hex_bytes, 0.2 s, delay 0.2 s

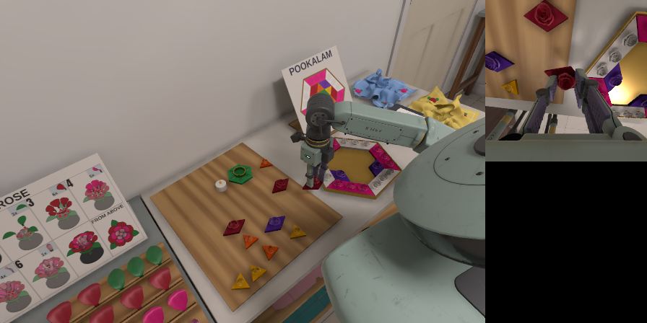R 143 673 611, 0 100 0, 71 0 70, 31. Base. Camera 761, -8 68 72, 99 12 0

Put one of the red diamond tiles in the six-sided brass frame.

6F9A308018167EE8BEFF1800800800
